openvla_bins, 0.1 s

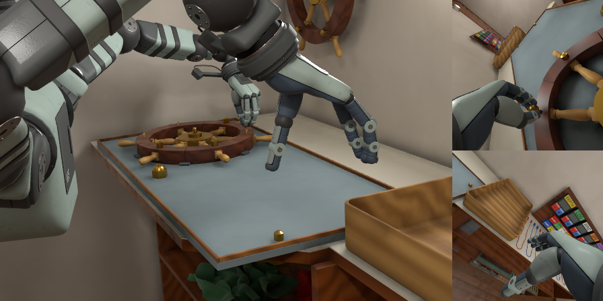R 98 6 687, 7 96 27, 98 -12 18, 81, tips 13 -10 103, 18 89 104, 3 90 105, -11 90 102. L 49 -71 1589, 9 97 24, -54 -15 83, 8, tips 13 -28 104, 21 -48 105, 6 -49 106, -9 -36 47. Base. Camera 438, -7 -96 -27

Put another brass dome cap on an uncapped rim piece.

128 128 128 128 128 128 255 128 128 128 128 128 128 128 128 128 128 128 128 129 129 129 128 128 128 0 128 128 128 128 128 128 128 128 128 128 128 128 128 128 128
